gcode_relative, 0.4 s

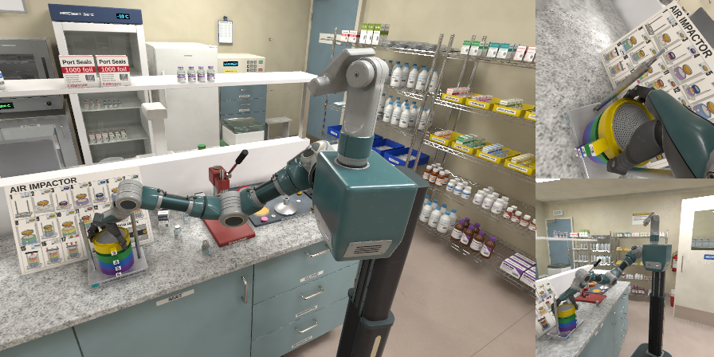R 709 -254 128, -2 0 -100, 86 -52 -2, 96, tips 11 -1 125, 32 109 118, 4 116 117, -20 111 116, -31 122 87. Base. Camera 370 620 789, -17 -88 -45, -99 16 5

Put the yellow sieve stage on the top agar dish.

G91 G1 X0.4 Y-0.8 Z-7.4 A0.0 B0.0 C0.0 S84.0
